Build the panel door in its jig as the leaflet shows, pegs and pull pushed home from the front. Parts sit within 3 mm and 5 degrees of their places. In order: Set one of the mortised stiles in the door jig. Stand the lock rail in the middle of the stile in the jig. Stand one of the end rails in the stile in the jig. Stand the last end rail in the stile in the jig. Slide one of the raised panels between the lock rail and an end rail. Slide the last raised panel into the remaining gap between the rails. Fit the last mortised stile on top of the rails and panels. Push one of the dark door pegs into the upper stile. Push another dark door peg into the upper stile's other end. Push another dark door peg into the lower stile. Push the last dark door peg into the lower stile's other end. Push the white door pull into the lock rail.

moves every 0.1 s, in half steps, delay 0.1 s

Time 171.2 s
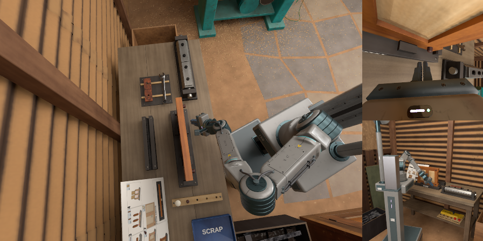C574 R517755320446575538467439572005e564653231

R515488431528474483500
R514486425528474483500
R515484423528476483500
R514484419528476483500
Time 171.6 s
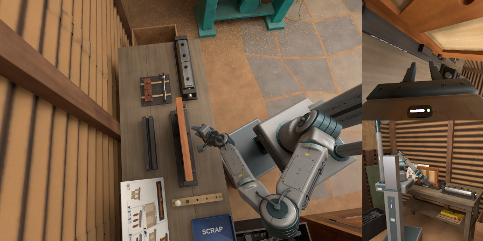C574 R520753307447573543450433554035e576654220

R513484416526474482500
R511482414526474482500
R511482414526476482500
R510484411526476482500
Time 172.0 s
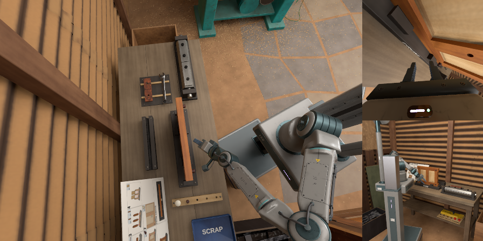C574 R523749290448571547433432530035e594650210

R508486411526476480500
R506486410526476480500
R504488410526478480500
R501490411527478478500
